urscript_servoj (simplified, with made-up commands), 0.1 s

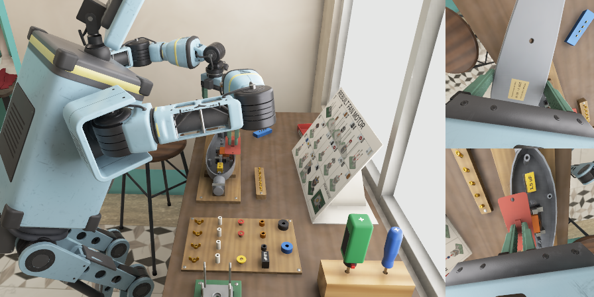R joints 128 31 -103 101 -83 81 16, 503 -126 97, -1 -1 -100, -80 60 1, 11. L joints 120 22 -87 76 -90 93 -114, 596 122 126, 0 0 -100, 22 -98 0, 100. Torso joints 375. Base. Camera -176 -1043 716, 50 71 -49, 82 -57 0
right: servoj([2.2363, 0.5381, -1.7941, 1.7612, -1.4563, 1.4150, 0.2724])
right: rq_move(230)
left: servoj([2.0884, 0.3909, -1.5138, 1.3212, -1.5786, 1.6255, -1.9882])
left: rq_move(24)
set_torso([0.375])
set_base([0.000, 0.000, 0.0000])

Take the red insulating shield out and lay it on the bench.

right: servoj([2.2420, 0.6217, -1.8264, 1.7197, -1.4574, 1.4047, 0.1451])
right: rq_move(238)
left: servoj([2.0906, 0.3906, -1.5129, 1.3206, -1.5773, 1.6277, -1.9885])
left: rq_move(46)
set_base([0.000, 0.000, -0.0002])
